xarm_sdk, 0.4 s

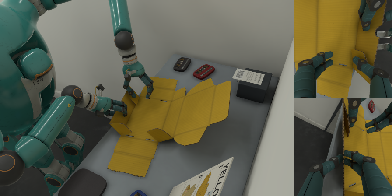R 441 -8 35, 53 43 -73, 82 -4 58, 0, tips 0 -6 143, 12 8 145, -12 7 145. L 500 82 60, 21 -18 -96, -97 5 -23, 48, tips 0 33 145, 12 -32 146, -12 -32 146. Base. Camera 741 -689 759, -20 72 -67, 98 20 -8
right.set_servo_cartesian([440.5, -8.0, 35.2, 141.6, -22.0, 103.9])
right.set_gripper_position(0)
right.move_thumb(0.0, -6.5, 142.6)
right.move_index(11.5, 8.1, 145.4)
right.move_middle(-11.5, 7.1, 144.8)
left.set_servo_cartesian([499.6, 82.4, 60.2, -166.7, -9.6, -95.1])
left.set_gripper_position(324)
left.move_thumb(0.0, 33.0, 145.2)
left.move_index(11.5, -31.9, 146.3)
left.move_middle(-11.5, -32.4, 146.4)
base.move(0.0, 0.0, 0.0)

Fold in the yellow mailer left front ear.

right.set_servo_cartesian([441.2, -7.6, 35.2, 141.6, -21.9, 104.0])
right.move_thumb(0.0, 13.0, 131.0)
right.move_index(11.5, -9.9, 136.3)
right.move_middle(-11.5, -8.8, 137.0)
left.set_servo_cartesian([513.8, 98.1, 92.3, -166.6, -10.0, -95.6])
left.set_gripper_position(327)
left.move_thumb(0.0, 32.7, 146.2)
left.move_index(11.5, -32.2, 146.4)
left.move_middle(-11.5, -32.7, 146.5)
base.move(0.1, 0.2, 0.0)
